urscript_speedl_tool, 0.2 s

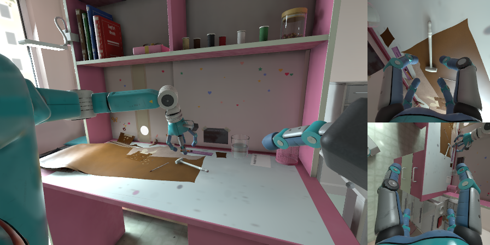R 127 105 125, -10 66 75, 79 -40 46, 126, tips 0 -73 123, 72 0 123, 0 72 123, -72 0 123. L -8 248 660, 22 94 26, 7 25 -97, 59, tips 0 36 123, 36 0 123, 0 -36 123, -36 0 123. Camera 345, -1 22 97, 100 4 0

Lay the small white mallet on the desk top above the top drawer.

speedl(in_tool([0.000, 0.000, 0.000, 0.00, 0.00, 0.00]), a=5) # right
rq_move(0) # right
set_thumb([0.000, 0.000, 0.000]) # right
set_index([0.000, 0.000, 0.000]) # right
set_middle([0.000, 0.000, 0.000]) # right
set_ring([0.000, 0.000, 0.000]) # right
speedl(in_tool([-0.016, -0.001, 0.089, 0.01, -0.02, -0.04]), a=5) # left
rq_move(161) # left
set_thumb([0.000, -0.050, 0.000]) # left
set_index([-0.022, 0.000, 0.000]) # left
set_middle([0.000, 0.022, 0.000]) # left
set_ring([0.022, 0.000, 0.000]) # left
